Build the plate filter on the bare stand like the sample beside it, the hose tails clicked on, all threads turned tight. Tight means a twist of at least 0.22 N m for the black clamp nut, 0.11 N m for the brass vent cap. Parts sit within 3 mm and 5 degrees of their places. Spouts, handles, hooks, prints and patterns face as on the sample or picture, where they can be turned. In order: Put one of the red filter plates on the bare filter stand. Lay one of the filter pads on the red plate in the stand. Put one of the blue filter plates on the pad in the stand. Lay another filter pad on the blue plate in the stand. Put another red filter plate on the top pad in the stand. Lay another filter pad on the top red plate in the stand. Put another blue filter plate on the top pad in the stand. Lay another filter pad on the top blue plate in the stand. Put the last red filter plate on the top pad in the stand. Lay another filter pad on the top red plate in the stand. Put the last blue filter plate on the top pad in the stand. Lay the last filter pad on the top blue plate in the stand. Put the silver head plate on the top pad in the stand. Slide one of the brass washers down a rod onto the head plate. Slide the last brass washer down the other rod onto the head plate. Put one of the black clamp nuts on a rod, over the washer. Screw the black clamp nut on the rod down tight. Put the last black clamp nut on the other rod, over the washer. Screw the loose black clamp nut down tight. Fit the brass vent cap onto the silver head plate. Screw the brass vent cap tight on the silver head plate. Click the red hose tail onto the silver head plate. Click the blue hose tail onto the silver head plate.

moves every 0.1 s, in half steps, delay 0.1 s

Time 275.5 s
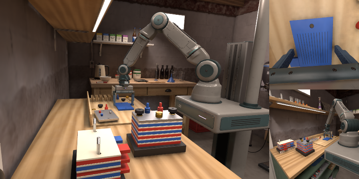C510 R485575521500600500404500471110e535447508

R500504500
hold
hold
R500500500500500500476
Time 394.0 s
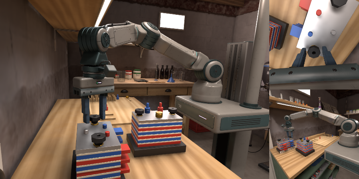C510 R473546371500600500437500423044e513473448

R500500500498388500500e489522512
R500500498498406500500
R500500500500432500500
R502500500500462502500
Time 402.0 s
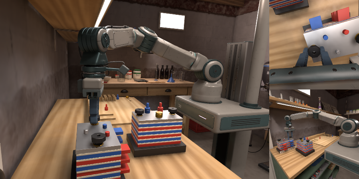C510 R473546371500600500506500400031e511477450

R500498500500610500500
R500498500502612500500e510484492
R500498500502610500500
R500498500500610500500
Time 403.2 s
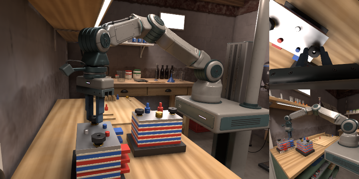C510 R473546371500600500431500572031e519465442

R500498500500612500500
R500498500500612500500
R500498500500610500500
R500496502500610500500e514488487
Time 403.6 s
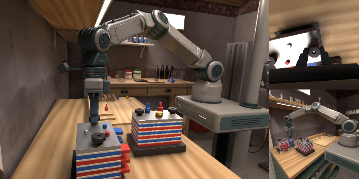C510 R473546371500600501493499600031e521462440

R500496502500612500500
R500496502500612500500
R500496502500610500500
R500496502500610500500
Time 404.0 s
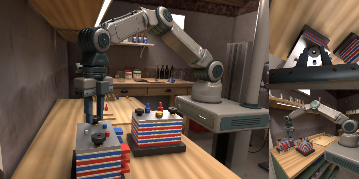C510 R473546371500600500566500576031e525460436

R500496502500612500500e516490485
R500496502500612500500
R500496502500612500500
R500496502500608500500
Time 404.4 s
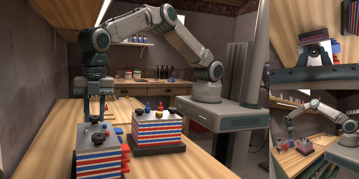C510 R473546371500600500600500507031e528458433

R500496502500590500500
R500496502500568500500
R500496502500538500500
hold
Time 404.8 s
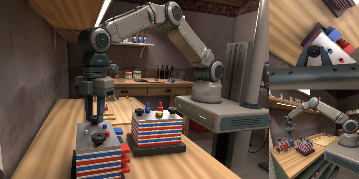C510 R473546371500600500587500451031e531457429

R500496502500502500500
hold
R500496502500498500513
R500496502500490500500
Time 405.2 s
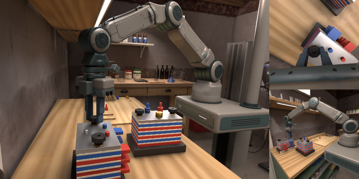C510 R473546371500600500586500448033e532456428

R502498500500478500500e493502511
R502502500500454500500
R502502500500432500500
R500500500500408500500
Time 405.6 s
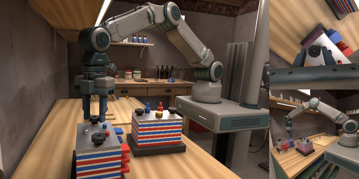C510 R473546371500600500595500469044e531457430

R500500498500394500500
R500500500500386500500
R502500500500384500500e476512523
R500500500500382500500
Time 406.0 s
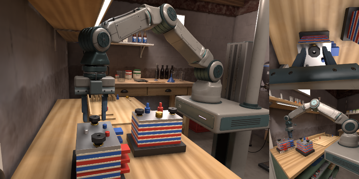C510 R473546371500600500591500542044e528458433

R500500500500382500500
R500500500500384500500
R502500500500384500500
R500500502500384500500e479518519
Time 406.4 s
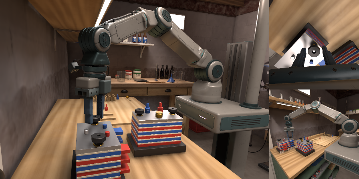C510 R473546371500600500530500595044e524460438

R500500500500382500500
R498500500500382500500
R500500500500384500500
R502500499500384500500e482520516
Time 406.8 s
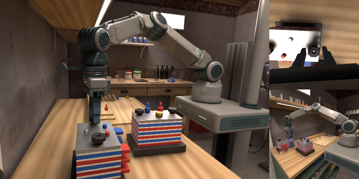C510 R473545371500600500449500586044e520463441

R500500500500384500500
R500500500500382500500
R500500500500382500500
R500500500500384502500e484520515
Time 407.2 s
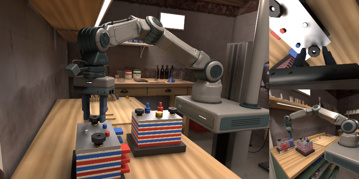C510 R473546371500600500402500521044e517467444

R500500500500384502500
R500500500500384500500
R502500499500386500500
R500500500500406500500e489518510
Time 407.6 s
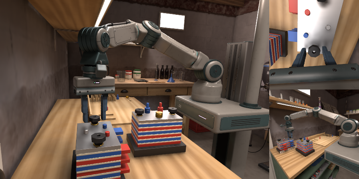C510 R473545371500600500418500443044e514471447

R500500502500430500500
R500502502500462500500
hold
R500500498500498500500
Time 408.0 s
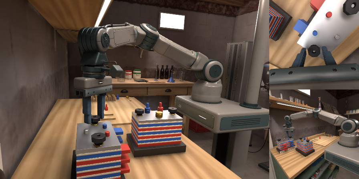C510 R473546371500600500449500414044e512474448

hold
R500500500
R502500500500504500475
R500498502500520500500
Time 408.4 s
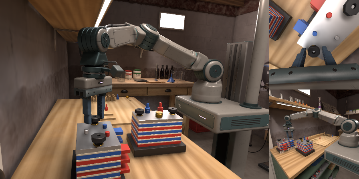C510 R473546371500600501449501414044e512474448

R500498500500542500500
R500498500500572500500
R500498500500596500500e508486494
R500498500500608500500
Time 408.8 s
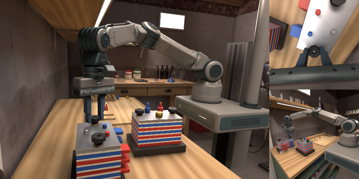C510 R473546371500600500422500438031e513472447

R500498502500610500500
R500498502500612500500
R500498502500612500500e513482489
R500498502500612500500
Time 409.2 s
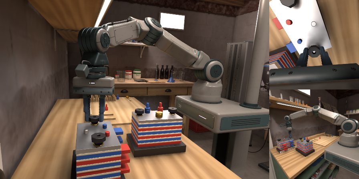C510 R473546371500600500401500512031e516468445

R500498500500612500500
R502498500500612500500e513484489
R502498500500610500500
R501498502500610500500
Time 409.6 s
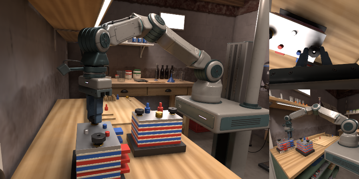C510 R473546371500600500438500579031e519465443

R501498502500612500500
R501498502500612500500
R502498500500612500500e514488485
R502498500500610500500
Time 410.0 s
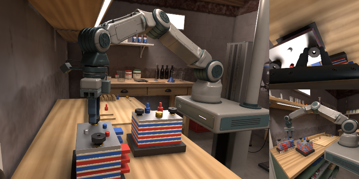C510 R473546371500600500512500599031e522462439

R502498500500610500500
R502498500500612500500
R500496500500612500500
R500496500498612500500e514490485
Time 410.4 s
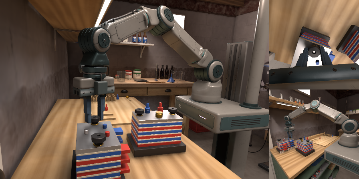C510 R473546371500600501585500553031e527459434

R500496500498610500500
R500496500498610500500
R500496500500608500500
R500496500500592500500
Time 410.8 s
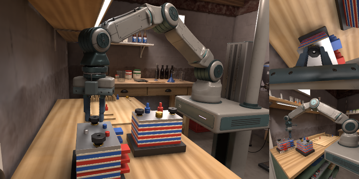C510 R473546371500600501599500488031e529457432

R500496500500568500500
R500496500500538500500
hold
hold
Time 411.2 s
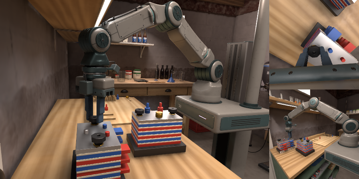C510 R473546371500600501586500449031e532457428

hold
R500496500500490500513
R500496500498478500500e493500513
R500498502500454500500
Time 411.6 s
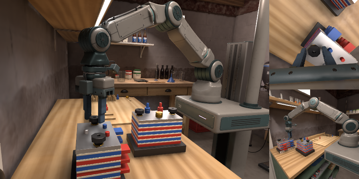C510 R473545371500600500588500452044e532456428

R500502502500432500500
R500502500500408500500
R502502500500392500500
R501502502500384500500e477510525
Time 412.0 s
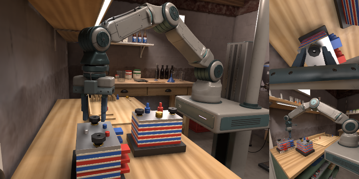C510 R473545371500600500600500503044e529457431

R502500500500384500500
R500500500500384500500
R500500500500384500500
R500500500500384500500e481516520
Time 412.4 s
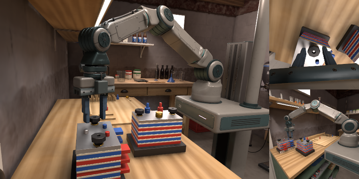C510 R473546371500600500557500582044e525460437

R500500500500382500500
R500500502500382500500
R500500500500384500500
R500500500500384500500e481518520
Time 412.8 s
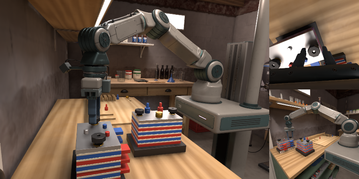C510 R473546371500600500488500599044e522462440

R500500500500382500500
R500500500500382500500
R500500500500384502500
R500500500500384502500e484520516
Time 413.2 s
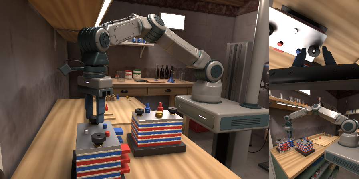C510 R473545371500600500419500558044e518465443

R500500502500384500500
R500500500500384500500
R500500498500382500500
R502500500500382500500e486522513
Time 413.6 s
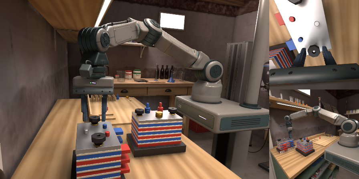C510 R473546371500600500402500480044e515469446

R500500500500386500500
R500500500500406500500
R500500500500432502500
R500500500500462502500
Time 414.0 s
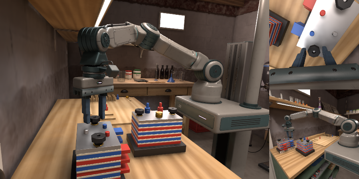C510 R473546371500600500440501420044e513473448

hold
hold
hold
R500500500500520498475
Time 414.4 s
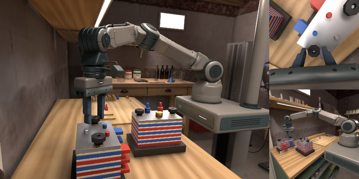C510 R473546371500600500449500414044e513473448

R500500502500542498500e502498500
R500500500500572500500
R500500500500594500500
R500498500500606500500e510484492
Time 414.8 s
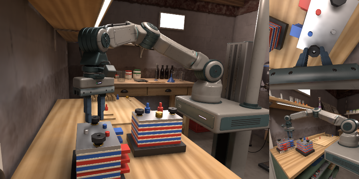C510 R473546371500600500422500437031e513473448

R500498500500608500500
R500498502500608500500
R500498502500608500500
R500498502500608500500e511484488
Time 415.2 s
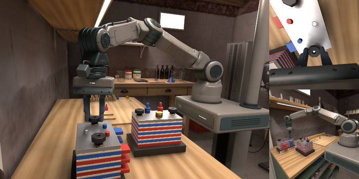C510 R473546371500600500400500508031e516469446

R500498502500608500500
R502498500500608498500
R502498500500608498500
R502498500500608500500e513486489
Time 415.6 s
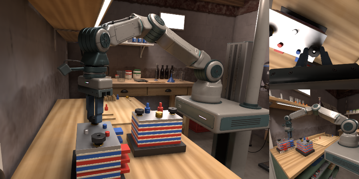C510 R473546371500600500434500575031e518465443

R501498502500608500500
R501498502500608500500
R501498502500608500500
R501498502498608500500
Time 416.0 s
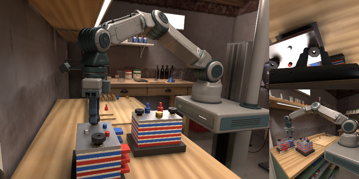C510 R473546371500600500504500600031e521462440

R501498502498608500500
R501498502500608500500e514490487
R500498502500606500500
R500498500500594500500
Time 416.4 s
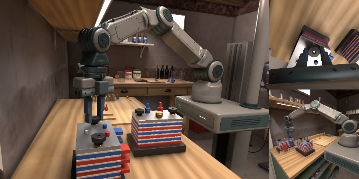C510 R473546371500600500578500563031e525459436

R500496500500578500500
R500496500500562500500
R500496502500550500500
R500496502500538500500
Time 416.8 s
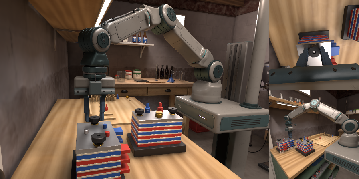C510 R473546371500600500597500525031e527458433

R500496502500528500500
R500496502500516500500
R500496500500508500500
hold
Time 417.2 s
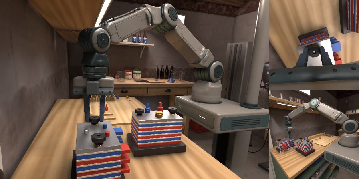C510 R473546371500600500600500509031e528458432

hold
R500496500500514500500
R500496500500528500500
R500496500500536500500
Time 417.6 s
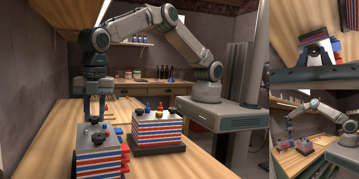C510 R473546371500600501600500502031e529458432

R500496502500534500500
R500496502500522500500
hold
R500496502500504502500
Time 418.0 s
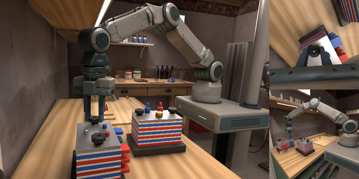C510 R473546371500600501599500485031e530457431

hold
hold
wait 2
R500496500500504500500e497500505
R500496500500506500500
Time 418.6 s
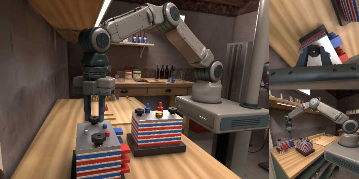C510 R473546371500600500599500484031e530457431

R500496500500508500500
R500496502500508500500
hold
R500496502500506500500
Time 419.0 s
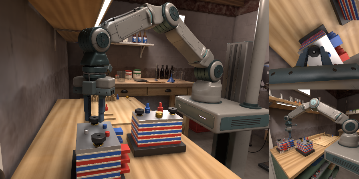C510 R473546371500600501598500480031e529457431

hold
hold
R500488500500502500512
R500480500
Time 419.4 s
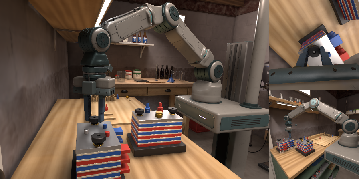C510 R473546371500600501598500479033e529457431

R502480500
R501486502
R499484512
R497482528500498500500
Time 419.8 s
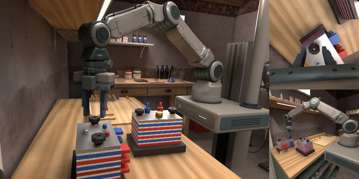C510 R473542371500600501598500478043e530456431

R497488561500494500500
R496498590500492500500
R494504616500492500500
R495506629500490500500e507456580
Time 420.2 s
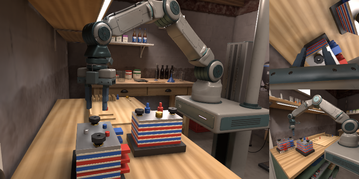C510 R472540385500600501598500482043e531450438

R495510635500490500500
R497510635500490500500
R499512634500490500500
R500512634500490500500
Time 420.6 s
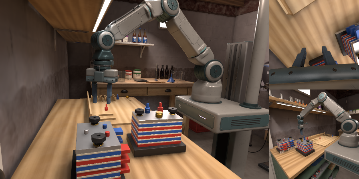C510 R471542413500600500599500489043e533441454

R501514636500490498500e511480573
R501514634500490498500e509486572
R501514634500490500500e512488569
R504514633500490500500e513490563
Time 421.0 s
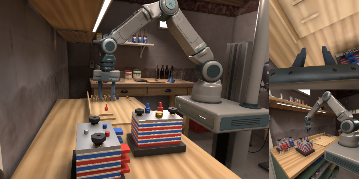C510 R471545440500600500600500496043e536437469

R505514635502490500500e513492563
R505516635502490500500
R508516634500490500500
R508516634500492500500
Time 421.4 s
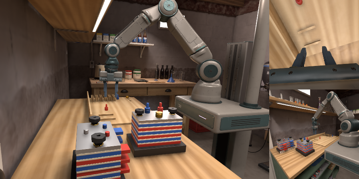C510 R472549468500600500600500504043e539435482

R510516634500492500500
R512516635502490499500e510510566
R512516633502490500500
R512516633500492500500
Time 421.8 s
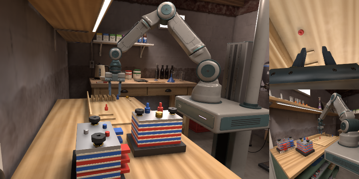C510 R474552498500600500599500511043e541437499

R514516633500492500500
R514516633500492500500
R516518632502490500500
R518518632502490500500e514530569
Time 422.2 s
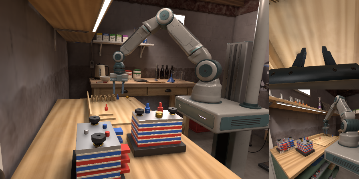C510 R477555522500600500599500516043e543440508

R518518632500492500500e515534572
R520518633500492500500e515538570
R523518631502492500500e515542565
R523520630502490500500
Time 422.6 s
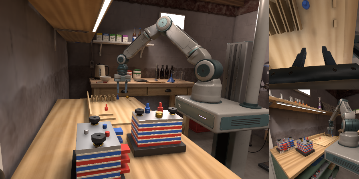C510 R481559550500600500597500523043e546447523

R525520632500492500500
R525520630500492500500
R526520620502492500500
R524520603502492500500
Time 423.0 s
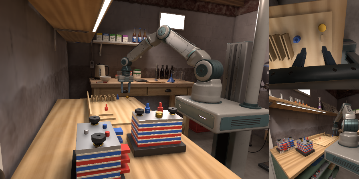C510 R486563576500600499596500529043e549457536

R517516572
R512512544500498500500
R503506519
hold
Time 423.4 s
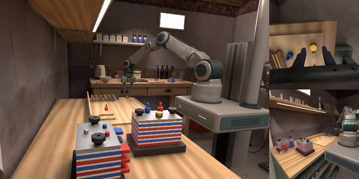C510 R489566590500600499595500532043e550466543

hold
hold
hold
hold
R500510492500498500494
